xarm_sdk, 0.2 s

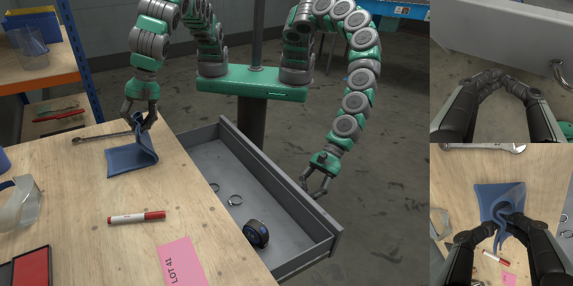R 833 -200 259, 21 -23 -95, -63 71 -31, 0, tips 0 -8 143, 12 9 146, -12 9 146. L 758 309 37, 60 -37 -71, -52 -85 0, 0, tips 0 5 145, 12 -4 146, -12 -5 146. Camera 1422 225 694, -77 -25 -59, -29 96 -3
right.set_servo_cartesian([833.5, -199.8, 259.5, -162.0, 0.0, -138.5])
right.set_gripper_position(2)
right.move_thumb(0.0, -8.3, 143.4)
right.move_index(11.5, 9.0, 145.8)
right.move_middle(-11.5, 9.4, 145.8)
left.set_servo_cartesian([758.3, 308.6, 37.3, -179.9, -45.1, -31.7])
left.set_gripper_position(0)
left.move_thumb(0.0, 4.6, 144.9)
left.move_index(11.5, -4.4, 146.0)
left.move_middle(-11.5, -4.7, 146.2)

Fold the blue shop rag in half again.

right.set_servo_cartesian([854.3, -222.8, 244.4, -163.7, 0.5, -139.0])
right.set_gripper_position(0)
right.move_thumb(0.0, -2.4, 140.8)
right.move_index(11.5, 3.0, 143.4)
right.move_middle(-11.5, 3.4, 143.4)
left.set_servo_cartesian([758.5, 308.6, 37.2, -179.9, -45.1, -31.7])
left.move_thumb(0.0, 2.9, 144.0)
left.move_index(11.5, -3.0, 145.5)
left.move_middle(-11.5, -3.1, 145.4)
